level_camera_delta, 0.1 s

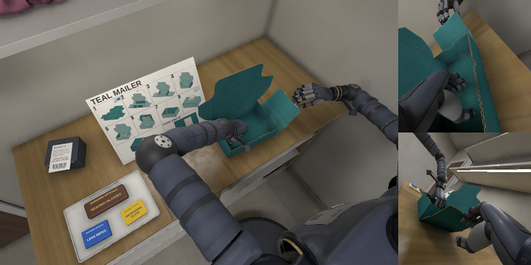R 425 787 602, -78 62 -5, -62 -78 -4, 31, tips 15 24 124, 21 70 125, 4 70 125, -12 71 121, -28 73 109. L 153 852 466, -3 100 4, -72 0 -70, 52, tips 15 -13 125, 21 -80 125, 4 -81 125, -12 -81 121, -28 -83 109. Base. Camera 870, -1 86 50, 100 1 0

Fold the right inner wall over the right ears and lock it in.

R491505499500500500501t500500500i500500500m500500500r500500500l500500500 L498509499500500500486t501496500i500501500m500500500l500500500 B500500500
